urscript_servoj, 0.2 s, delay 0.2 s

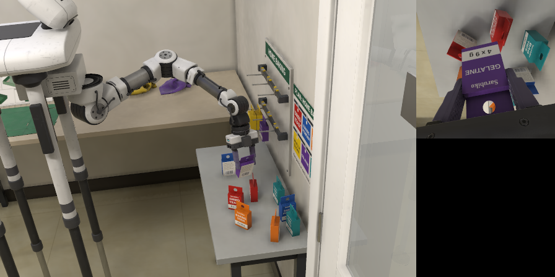R joints -39 102 106 96 -108 -60 22, 781 -117 186, 5 -25 -97, 96 29 -2, 55. Torso joints 676. Base. Camera 506 -1520 1093, 9 87 -48, 99 -14 -7
servoj([-0.6823, 1.7790, 1.8533, 1.6776, -1.8781, -1.0410, 0.3827])
rq_move(127)
set_torso([0.676])
set_base([0.000, 0.000, 0.0000])

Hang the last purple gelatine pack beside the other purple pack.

servoj([-0.8448, 1.8821, 1.9311, 1.7647, -1.7291, -0.8767, -0.0651])
rq_move(131)
